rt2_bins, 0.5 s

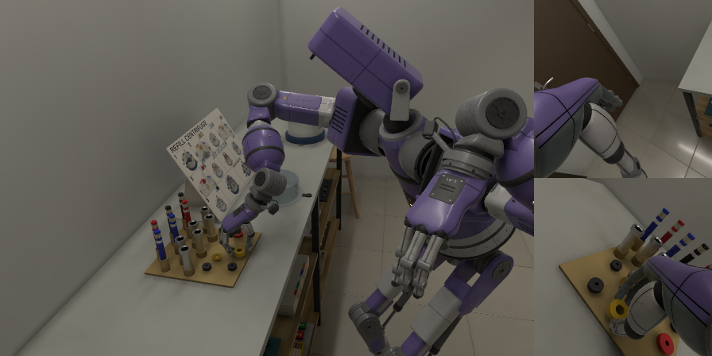R 501 -145 37, 0 0 -100, 98 -20 0, 26, tips 15 25 124, 24 66 126, 7 65 125, -10 42 57. L 331 400 340, 0 0 -100, -92 -39 0, 96, tips 15 12 123, 21 -106 124, 4 -106 125, -13 -107 122. Base. Camera 667 784 731, -25 -86 -45, -95 31 -7

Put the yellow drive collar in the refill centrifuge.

0 128 128 164 128 128 128 225 128 128 128 128 128 128 128 128 128 128 128 128 128 128 128 128 128 128 0 128 128 128 128 128 128 128 128 128 128 128 128 128 128 128
